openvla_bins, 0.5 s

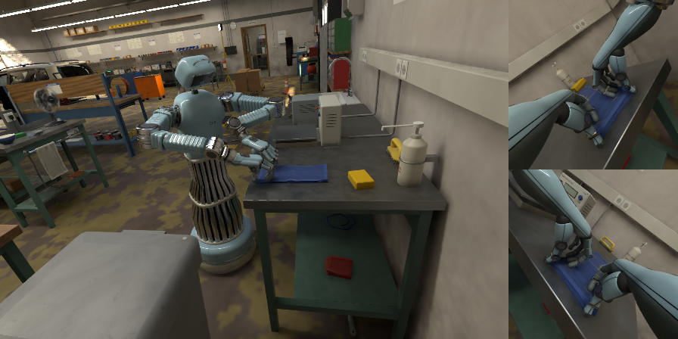R 28 36 1095, 17 88 45, 97 -22 7, 37, tips 16 63 127, 25 116 127, 6 116 127, -11 117 122, -28 120 107. L 48 -14 1192, 16 90 40, -80 -12 59, 37, tips 17 -63 127, 25 -116 127, 7 -116 127, -11 -117 122, -28 -120 106. Camera 1417, -12 -89 -44

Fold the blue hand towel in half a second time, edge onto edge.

130 129 129 128 128 128 44 128 134 128 128 122 128 128 122 128 128 122 128 128 122 128 130 129 127 128 128 128 45 128 121 128 128 132 128 128 133 128 128 134 128 128 135 128
